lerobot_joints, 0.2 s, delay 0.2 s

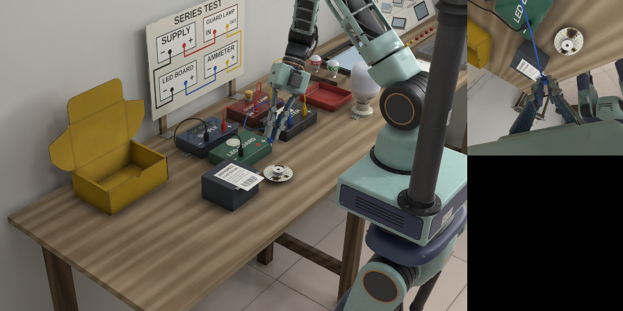R joints 3 44 -28 107 50 72 -30, 428 -34 163, -12 59 -80, -55 -71 -44, 11. Torso joints 437. Base. Camera -503 1221 1090, 55 -64 -54, -76 -65 0
{"j1.pos": 3.0, "j2.pos": 44.2, "j3.pos": -27.9, "j4.pos": 107.1, "j5.pos": 50.0, "j6.pos": 71.7, "j7.pos": -30.3, "grip.pos": 8, "t1.pos": 436.7, "forward.pos": 0.0, "left.pos": 0.0, "turn_left.pos": 0.0}

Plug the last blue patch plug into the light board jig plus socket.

{"j1.pos": 5.0, "j2.pos": 36.6, "j3.pos": -25.5, "j4.pos": 112.9, "j5.pos": 60.8, "j6.pos": 63.1, "j7.pos": -41.6, "grip.pos": 0, "t1.pos": 436.5, "forward.pos": 0.0, "left.pos": -0.1, "turn_left.pos": 0.0}
